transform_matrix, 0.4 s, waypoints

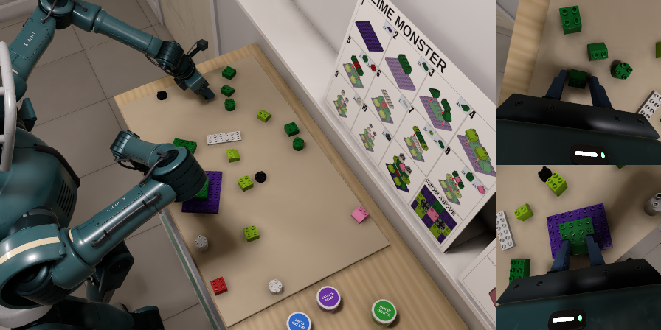R 401 -3 46, 52 -31 -79, -50 -86 0, 30. L 582 285 36, 42 3 -91, 8 -100 0, 44. Base. Camera 241 -759 1242, 23 51 -83, 89 -45 -4
right matrix: 0.687 -0.502 0.525 0.401 -0.398 -0.865 -0.307 -0.003 0.608 0.002 -0.794 0.046; gripper: 0.030
left matrix: 0.902 0.085 0.423 0.582 0.077 -0.996 0.035 0.285 0.425 0.001 -0.905 0.036; gripper: 0.044
base: 0.000 0.000 0.000

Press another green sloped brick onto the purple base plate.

right matrix: 0.701 -0.497 0.512 0.398 -0.398 -0.868 -0.297 -0.004 0.592 0.004 -0.806 0.034; gripper: 0.018
left matrix: 0.902 0.094 0.422 0.583 0.085 -0.996 0.039 0.286 0.424 0.001 -0.906 0.036; gripper: 0.017
base: 0.001 0.001 0.000
